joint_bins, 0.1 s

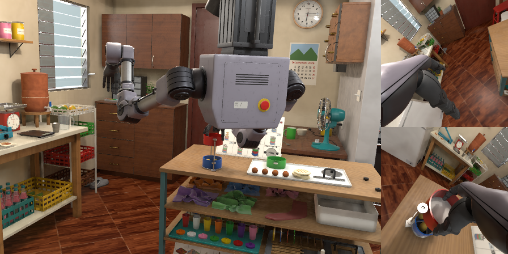R joints 35 -9 89 16 -96 -36, 609 -134 963, -1 0 -100, 71 71 -1, 89, tips 13 5 126, 25 93 125, 5 126 121, -11 40 66, -27 37 60. L joints 57 26 95 27 -115 3, 592 424 1214, 0 0 -100, -100 0 0, 96, tips 15 12 123, 26 -105 124, 5 -106 125, -16 -106 122, -40 -102 103. Torso joints 789. Base. Camera -1178 521 1357, 95 -27 -18, -26 -96 4

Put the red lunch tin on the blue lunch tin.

125 128 126 128 132 126 198 128 128 128 128 128 128 128 128 128 128 128 128 128 128 128 128 128 128 128 128 128 255 128 128 128 128 128 128 128 128 128 128 128 128 128 128 128 128 128 128 128
